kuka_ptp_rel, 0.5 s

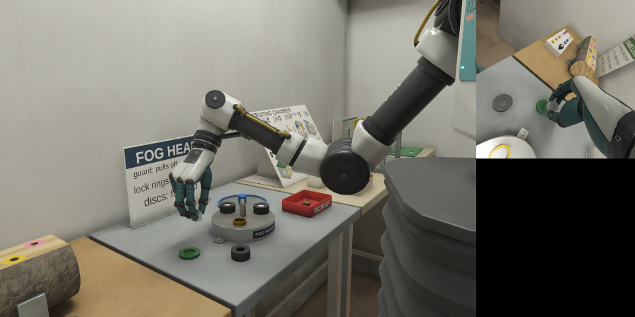R joints 30 13 90 49 -103 -59, 515 -214 958, 1 0 -100, 31 95 0, 17, tips 15 30 124, 24 62 126, 6 63 125, -10 40 59, -21 40 53. Torso joints 434. Camera 228 472 1234, 26 -94 -21, -97 -26 -3

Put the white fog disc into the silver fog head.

PTP_REL {A1 -10.92, A2 17.51, A3 9.52, A4 17.33, A5 5.63, A6 2.68}
GRIP(2.1)
SET_thumb({thumb_x 1.2, thumb_y 2.1, thumb_z -0.2})
SET_index({index_x -1.2, index_y -2.5, index_z -0.6})
SET_middle({middle_x 0.2, middle_y -2.4, middle_z -0.1})
SET_ring({ring_x -0.4, ring_y 0.8, ring_z -1.1})
SET_little({little_x -0.3, little_y 0.9, little_z -1.0})
